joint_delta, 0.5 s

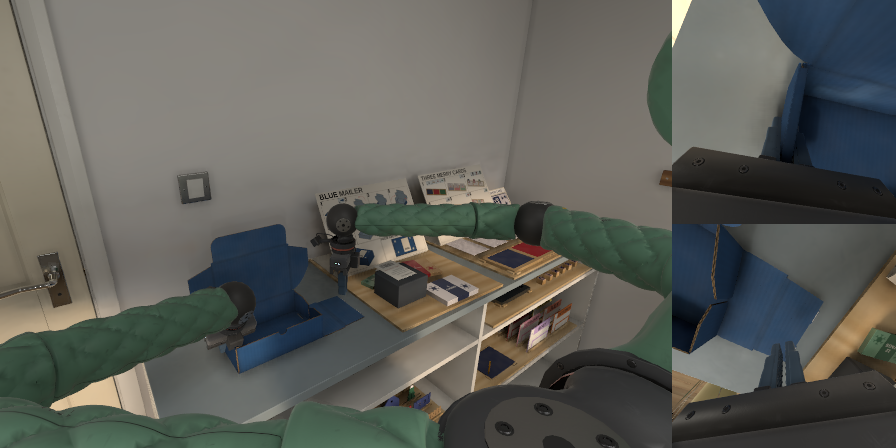R joints 81 24 -85 90 82 -91 15, 820 19 77, 0 0 -100, 77 -63 0, 6. L joints 87 61 -104 114 50 -64 75, 788 354 19, 51 9 -85, 18 -98 0, 9. Torso joints 659. Base. Camera 5 413 604, 85 -39 -34, -42 -91 -1

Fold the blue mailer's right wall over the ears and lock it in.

R470520506469476515811494 L490500496500464511517498 T499
